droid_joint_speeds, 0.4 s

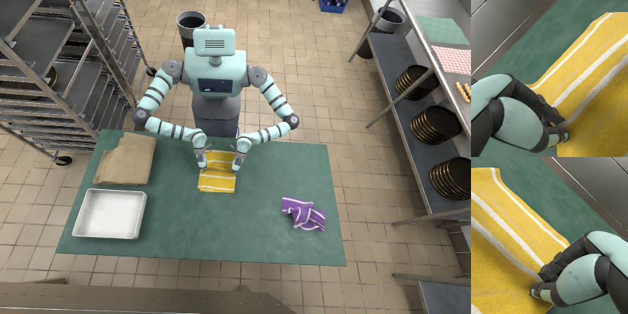R joints 90 45 -91 111 57 -81 129, 533 -45 19, 9 12 -99, 100 0 9, 0, tips 14 30 105, 18 42 106, 4 43 106. L joints 64 55 -62 113 55 -75 92, 544 112 18, 7 -13 -99, -98 17 -9, 0, tips 14 -29 105, 18 -42 105, 2 -41 105. Torso joints 183. Base. Camera 988 54 1147, -43 6 -90, 0 100 7

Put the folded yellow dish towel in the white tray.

[0.09, 0.05, 0.04, 0.05, 0.16, -0.05, -0.04, 1.00, 0.000, 0.000, 0.000, 0.000, 0.000, 0.000, 0.000, 0.000, 0.000, 0.07, 0.05, 0.04, 0.06, 0.14, -0.08, 0.01, 1.00, 0.000, 0.000, 0.000, 0.000, 0.000, 0.000, 0.000, 0.000, 0.000, 0.001, 0.000, 0.000, 0.000]
